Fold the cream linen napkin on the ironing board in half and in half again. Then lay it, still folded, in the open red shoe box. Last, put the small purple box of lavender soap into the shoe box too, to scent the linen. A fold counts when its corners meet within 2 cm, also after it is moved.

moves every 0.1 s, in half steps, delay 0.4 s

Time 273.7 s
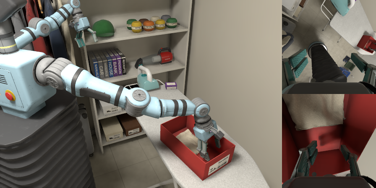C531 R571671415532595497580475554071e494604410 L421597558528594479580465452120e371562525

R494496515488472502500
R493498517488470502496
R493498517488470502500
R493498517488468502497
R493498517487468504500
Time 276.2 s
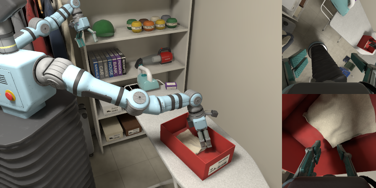C531 R568672432530595492499509600050e493609418 L421597558528594479580465452120e371562525

R483474489501532506500
R483474489501534504500
R481476489502534502495
R481476489500532502500
R481474489500532502500
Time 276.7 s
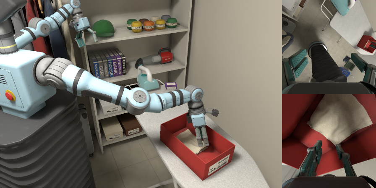C531 R565667430524596488521507598043e494607417 L421597558528594479580465452120e371562525

R485476490500530502500
R487482490498524502497
R491488495498516500500
R492492497500516498500
R496496497507544493500
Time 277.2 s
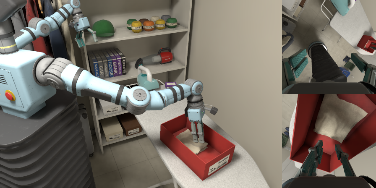C531 R561661427519597483546507588038e495604414 L421597558528594479580465452120e371562525

R498498498512574486500
R498500500515590482500
R500500500515592480500
R500500500515592480500
R500498500515592480500
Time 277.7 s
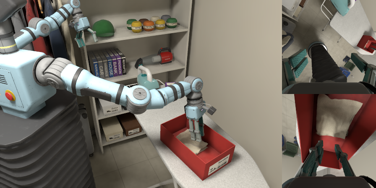C531 R559658426516597480573502568035e495603413 L421597558528594479580465452120e371562525

R498498500517594480500
R498500500515592480500
R500500500515594480500
R500500500515586482500
R500498500510552489500
